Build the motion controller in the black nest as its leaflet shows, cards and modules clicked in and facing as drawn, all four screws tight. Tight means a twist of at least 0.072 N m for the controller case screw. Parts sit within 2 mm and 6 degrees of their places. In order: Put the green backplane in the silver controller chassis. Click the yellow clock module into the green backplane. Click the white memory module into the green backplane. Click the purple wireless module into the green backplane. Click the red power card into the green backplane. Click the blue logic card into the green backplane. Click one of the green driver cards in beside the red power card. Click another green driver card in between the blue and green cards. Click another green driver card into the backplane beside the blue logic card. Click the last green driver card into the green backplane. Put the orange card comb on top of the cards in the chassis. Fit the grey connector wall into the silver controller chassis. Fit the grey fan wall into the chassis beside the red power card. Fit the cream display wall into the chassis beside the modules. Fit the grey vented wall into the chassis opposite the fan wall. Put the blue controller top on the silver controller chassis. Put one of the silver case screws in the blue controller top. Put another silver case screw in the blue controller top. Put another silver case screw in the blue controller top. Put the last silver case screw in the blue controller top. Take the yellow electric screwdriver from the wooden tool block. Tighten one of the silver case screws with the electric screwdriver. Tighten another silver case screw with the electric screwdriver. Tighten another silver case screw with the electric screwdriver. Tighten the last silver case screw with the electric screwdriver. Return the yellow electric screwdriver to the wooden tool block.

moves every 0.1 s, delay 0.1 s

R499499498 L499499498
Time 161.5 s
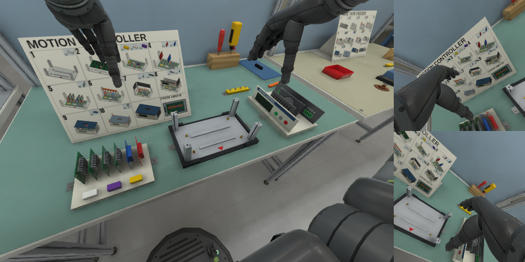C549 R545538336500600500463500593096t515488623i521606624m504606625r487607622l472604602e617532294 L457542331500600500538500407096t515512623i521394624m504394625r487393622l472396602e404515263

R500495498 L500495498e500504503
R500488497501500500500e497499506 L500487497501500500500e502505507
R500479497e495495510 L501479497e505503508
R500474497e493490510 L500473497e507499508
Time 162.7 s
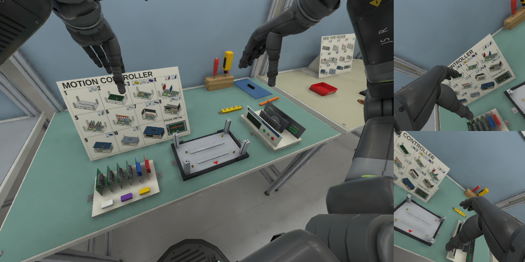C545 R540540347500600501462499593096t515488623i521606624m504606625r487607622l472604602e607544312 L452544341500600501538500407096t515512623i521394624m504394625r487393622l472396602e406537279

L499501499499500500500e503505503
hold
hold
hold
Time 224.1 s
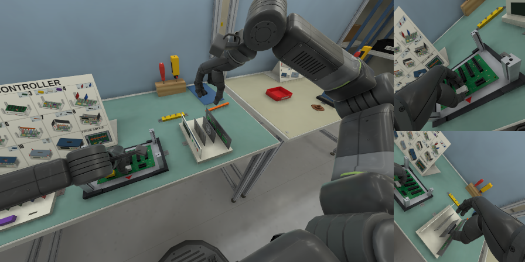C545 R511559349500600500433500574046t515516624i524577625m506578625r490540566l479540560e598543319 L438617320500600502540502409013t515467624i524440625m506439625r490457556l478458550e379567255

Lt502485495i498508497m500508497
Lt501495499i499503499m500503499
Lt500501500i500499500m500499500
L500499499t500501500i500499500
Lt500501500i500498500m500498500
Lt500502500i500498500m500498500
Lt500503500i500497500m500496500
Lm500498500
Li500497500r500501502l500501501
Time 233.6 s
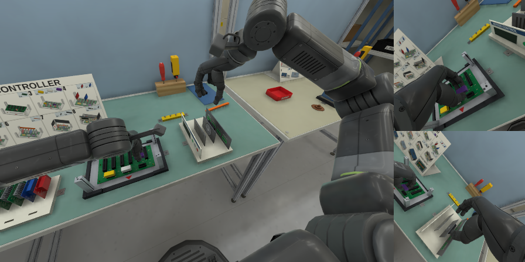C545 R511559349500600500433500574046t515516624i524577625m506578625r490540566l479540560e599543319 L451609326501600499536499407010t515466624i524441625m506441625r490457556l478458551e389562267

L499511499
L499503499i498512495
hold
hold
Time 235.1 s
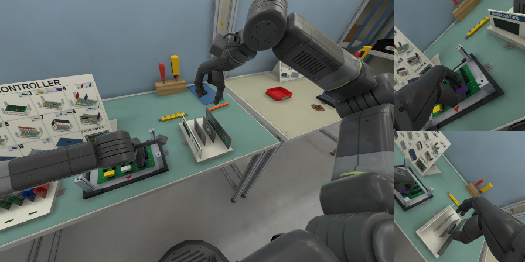C545 R511559349500600500433500574046t515516624i524577625m506578625r490540566l479540560e598543319 L451615325500600498538498408010t515466624i524441625m506441625r490457556l478458551e389565267

L500506499
L499508499
L499510498
L499513498
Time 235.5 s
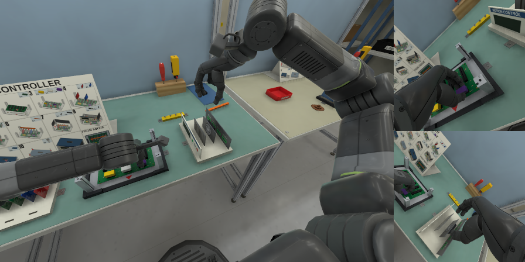C545 R511559349500600500433500574046t515516624i524577625m506578625r490540566l479540560e598543319 L451616326499600498539499408010t515467624i524442625m506441625r490457556l478458551e389566268

L499514498
L499512498
Lt503477491i498509497
L498508498
L498504498
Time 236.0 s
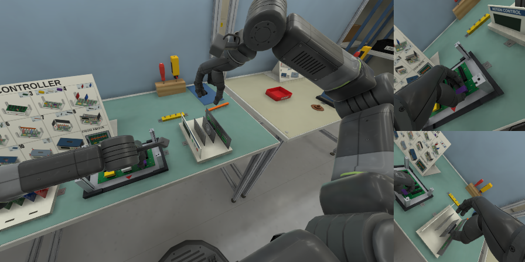C545 R511559349500600500433500574046t515516624i524577625m506578625r490540566l479540560e598543319 L451617326499600499539499408010t515467624i524442625m506441625r490457556l478458551e389567268

L498501498
L498499498
L499499498
L499499498
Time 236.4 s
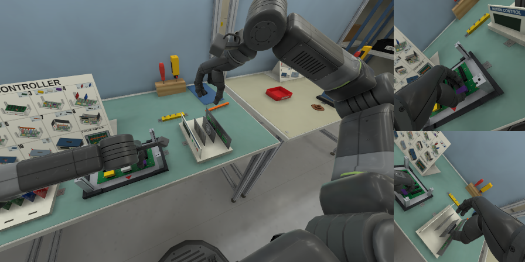C545 R511559349500600500433500574046t515516624i524577625m506578625r490540566l479540560e598543319 L451617325499600498539498408010t515467624i524441625m506441625r490457556l478458551e389566267

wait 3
Lt502483494i498508497m500509496
Lt500494498i499503499m500503499
Lt500501500i500499500m500499500
Lt500501500
Lt500502500i500498500m500498500
Lt500502500i500498500m500498500
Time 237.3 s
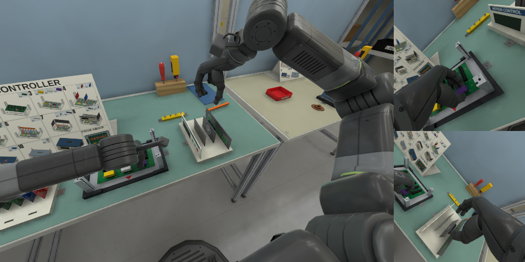C545 R511559349500600500433500574046t515516624i524577625m506578625r490540566l479540560e598543319 L451617325499600498539498408015t515469624i524439625m506439625r490457556l478458551e389566267

Lt500504500i500496500m500496500
Lt500503500m500496500r500500501l500500501
Lr500500503l500502504
Li500499500r500501503l500501503
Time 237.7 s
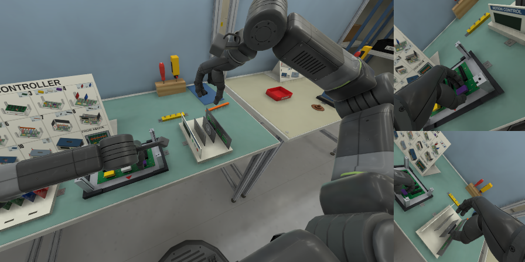C545 R511559349500600500433500574046t515516624i524577625m506578625r490540566l479540560e598543319 L451617325499600498539498408022t515472624i524435625m506435625r490458557l478459552e390566267

L499497499l501502505
L499490499r500500502
L496483498r500500502e497488499
L485484493502500500500r500500502l500500502
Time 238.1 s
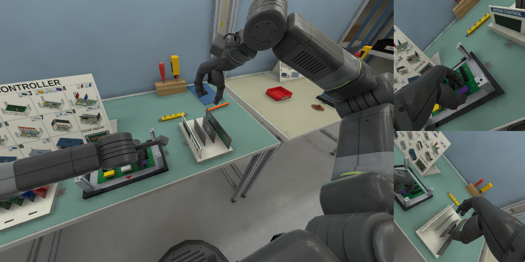C545 R511559349500600500433500574046t515516624i524577625m506578625r490540566l479540560e598543319 L450613325499600498539498408023t515472624i524435625m506434625r490458561l478461557e389564267

L473488487504500501500r500500502
L462494482505500501500r500500502l501500502
L458497479505500501500r500500502
L459500480505501502500r500500502e472496455
